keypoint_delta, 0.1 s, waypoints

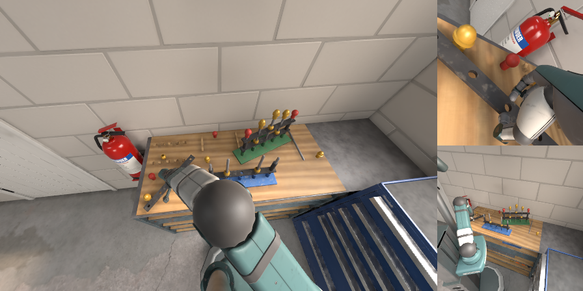R -245 724 295, 8 99 12, -83 0 56, 15, tips 18 24 109, 18 64 109, 6 45 63. Base. Head 53 54. Camera 763, 0 81 58, 100 0 0

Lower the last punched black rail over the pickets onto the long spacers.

R498480499491499510513499494t502522488i504477485m500500500 B500500500 E499500
